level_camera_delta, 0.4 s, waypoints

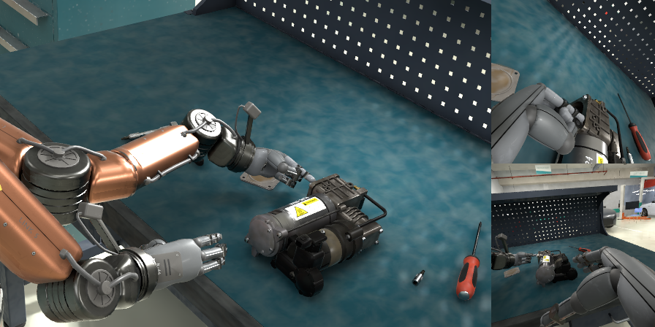R -23 697 866, 2 51 86, 98 -18 8, 81, tips 13 -10 103, 18 89 104, 3 90 105, -11 90 102. L 186 793 1197, 86 18 -48, -36 -47 -81, 0, tips 18 -37 67, 14 -41 105, 5 -37 62, -9 -34 55. Camera 874, 5 54 84, 100 -9 0

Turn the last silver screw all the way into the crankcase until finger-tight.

R500500500 L491505493t500500500i500502500m500500501r500500500
